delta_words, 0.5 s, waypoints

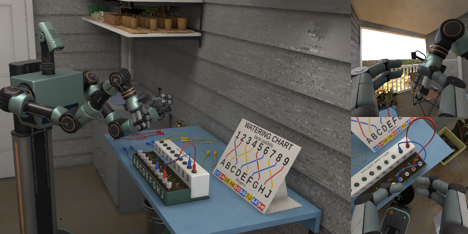R -101 550 1700, 49 87 -9, -23 2 -97, 23, tips 0 -20 129, 12 19 131, -12 20 131. L -72 445 1791, -11 -41 -90, -99 8 8, 27, tips 0 23 130, 12 -22 131, -12 -22 131. Base. Camera 842, 1 28 96, 100 -2 0

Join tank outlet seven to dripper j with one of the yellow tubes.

R right 1 up 1 away 3 tipaway 0 open 1t500499501i500501499m500501499 L right 1 away 3 tipaway 0 open 1t500500500i500499500m500499500 B487615646
